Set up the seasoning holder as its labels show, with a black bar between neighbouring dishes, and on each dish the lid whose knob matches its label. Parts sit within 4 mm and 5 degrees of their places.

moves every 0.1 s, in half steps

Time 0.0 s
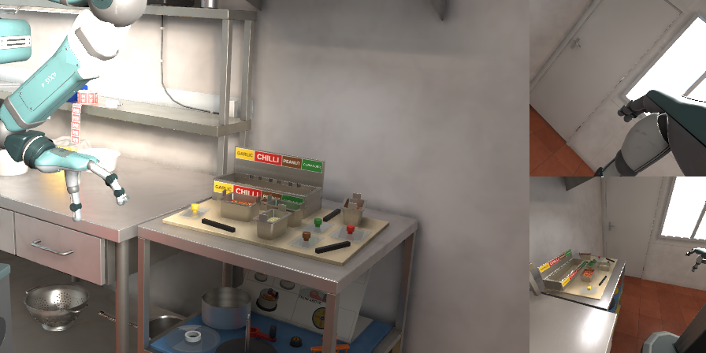C514 R428590537545588487582454467096t515488623i521606624m504606625e439494529

Rt504500500i500499500m500499500
Rt517508501m500485501
Rt517518502i501486503m500482501
Rt513533503i502482504m499485502
Rt508532501i503482503m499482498
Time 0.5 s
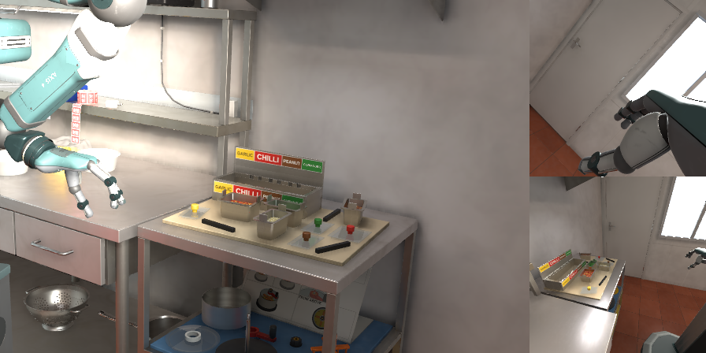C514 R428590537545588487582454467064t532511626i523591628m504589627e439494529

Rt506532498i501481501m500482497
Rt506529495i500482500m501483497
Rt506520495i498482499m501484495
Rt506511496i498482497m501484494
Rt506504497i498482496m501485493
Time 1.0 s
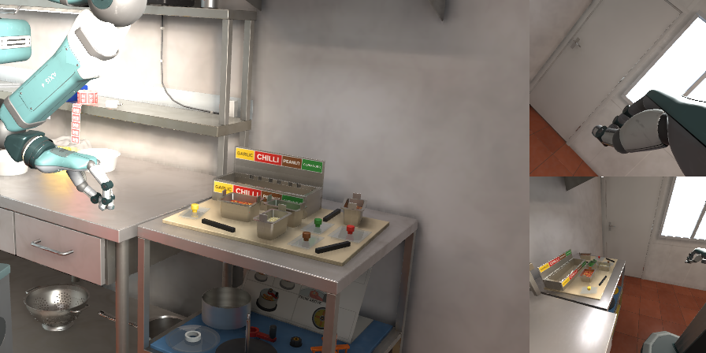C514 R428590537545588487582454467006t541544621i522566627m504564621e439494529

Rt506501498i499483495m501486492
Rt506501498i499487496m500486491
Rt506500498m500487490
Rt505500498m500488489
R501500502t505500498i500499499m501489489
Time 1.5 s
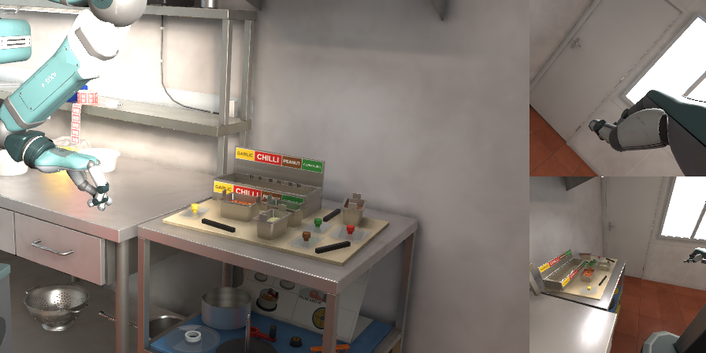C514 R428590537545588487582454467000t550545618i521547622m505542607e439494529

R504500507503498501500t505500498m500490488
R511500517509496500500m500491488
R520500528513494499500m500492487
R526500538519492501500m500494488
R531498552524490503500m500497490
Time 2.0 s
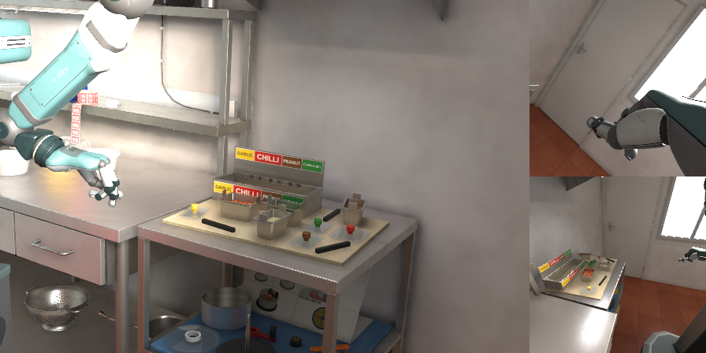C514 R431590543545589497583457466000t555545616i521547621m505528587e441490535

R534498566530488504500m500500493
R535496579532488505500m500501495
R532494592534486508500m500502495
R527492606537486514500m500502495
R520488619539486517500m500502495
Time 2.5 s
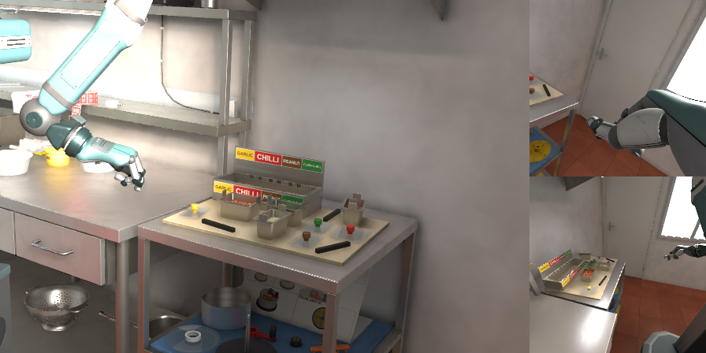C514 R440589566537588529590474465000t555545616i521547621m505529577e445479559

R512486630541486521500m500503496
R498482638539488524500m500503496
R485478643536488528500m500503496
R469476647534490532500m500503496
R453474647531490535500m500503496
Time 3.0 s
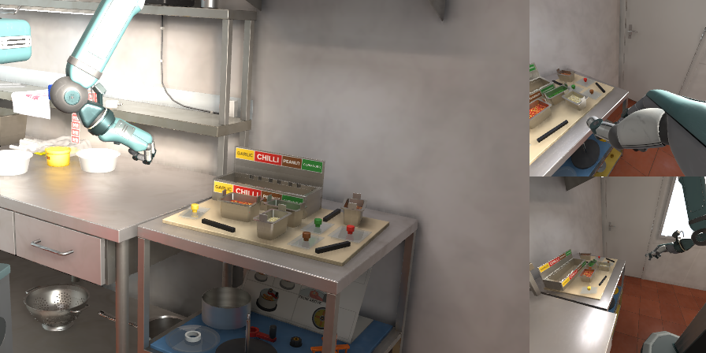C514 R436583608509577563595512473000t555545616i521547621m505534570e435461593

R437472642527492536500m500503496
R423470634521494539500m500503496
R413470623517494539500m500504496
R402468611513496536500
R397468598508496535500
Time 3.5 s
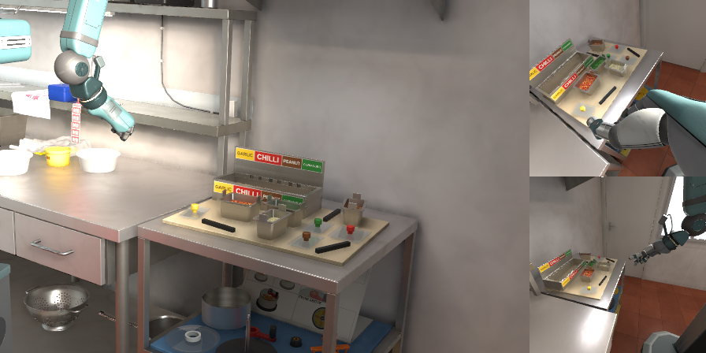C514 R413575641481564575586547481000t555545616i521547621m505540564e409444617

R393470584504498532500
R395472570500498530500
R398474556498500526500t500501500
R407476542499500523500
R417480532497500520500
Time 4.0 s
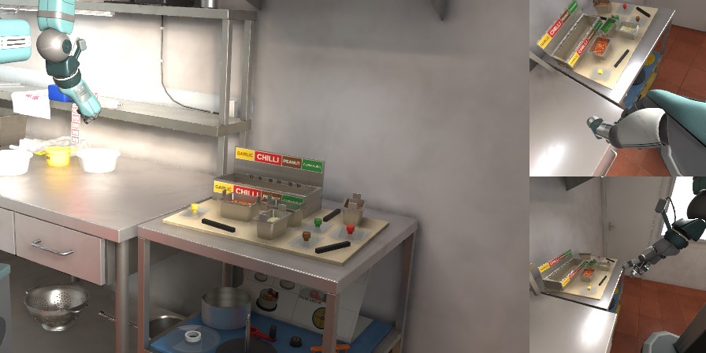C514 R389568655467558575574565482000t555546616i521547621m505540564e384432623

R428482523495500516500
R441486517495500512500
R456490511498500508500
R472494507498500505500
hold
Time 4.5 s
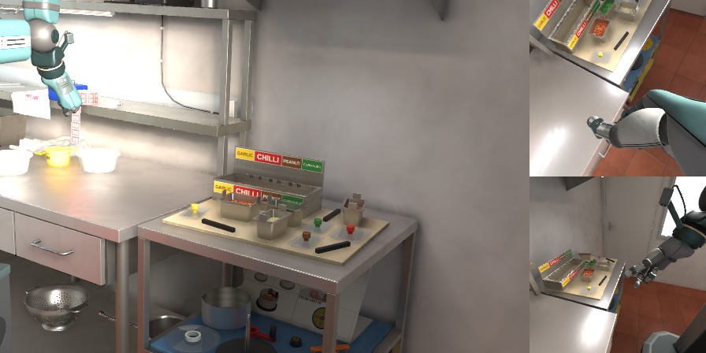C514 R375565659462557573566572479000t555546616i521547621m505540564e373427623

hold
R498500501
hold
hold
R500498500
hold
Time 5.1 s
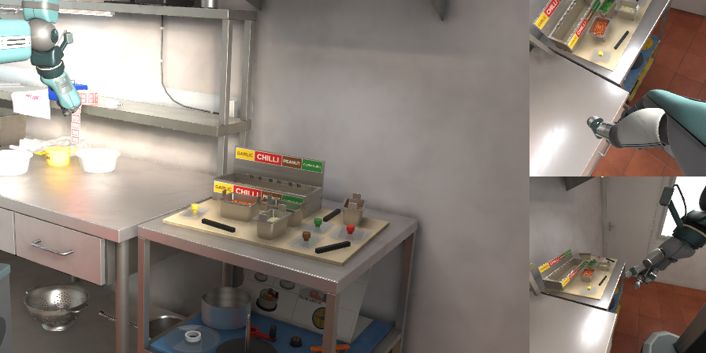C514 R374564659462557573566572479000t555546616i521547621m505540564e373427623

Re500500496
Re500500491
Re498500488
Re498500488
Re497500486
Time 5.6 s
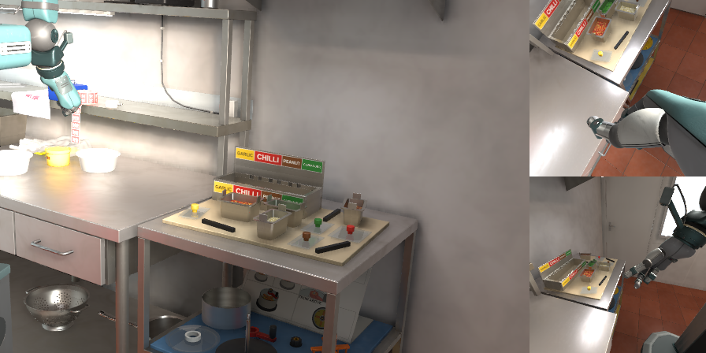C514 R374564659462557573566572479000t555546616i521547621m505540564e372427621

Re497500481
Re496502480
R500498500e496502477
Re494502473
Re493502472
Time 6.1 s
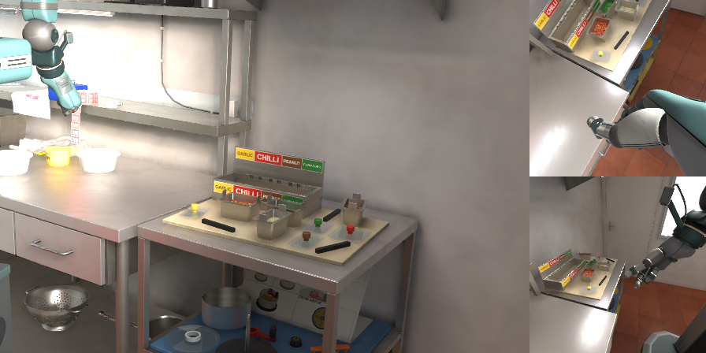C514 R375564659462557573566572479000t555546616i521547621m505540564e371428615

Re493504467
Re492506465
Re492506461
Re491508459
Re490510457
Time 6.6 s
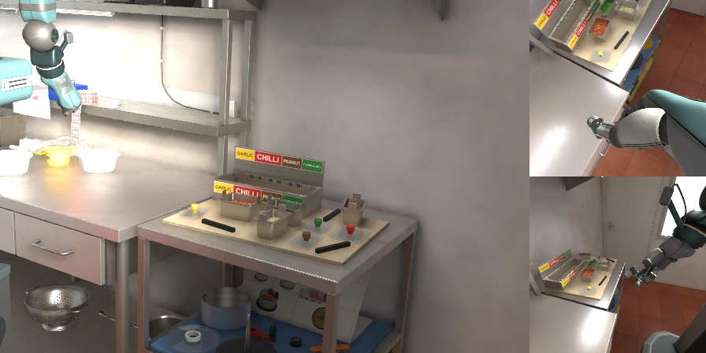C514 R375564659462557573566572479000t555546616i521547621m505540564e369429605

Re491512455
Re490514453
Re489516451
Re489518451
Re489520451
